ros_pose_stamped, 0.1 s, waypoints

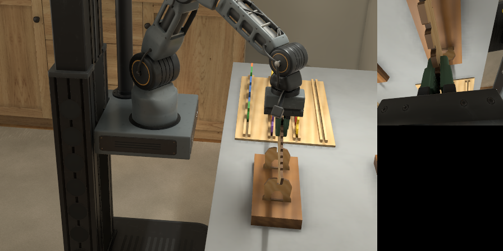R 422 -284 175, 0 0 -100, -100 3 0, 6. Base. Camera 299 -1675 888, -7 89 -46, 100 9 2
pose: {position: {x: 0.4216, y: -0.2839, z: 0.1749}, orientation: {x: -0.696, y: 0.718, z: 0.001, w: 0.000}}
gripper: {position: 0.0059}
base: {forward: 0.0000, left: 0.0000, turn_left: 0.000}

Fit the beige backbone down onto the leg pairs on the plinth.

pose: {position: {x: 0.4209, y: -0.3080, z: 0.1680}, orientation: {x: -0.698, y: 0.716, z: 0.000, w: 0.001}}
gripper: {position: 0.0000}
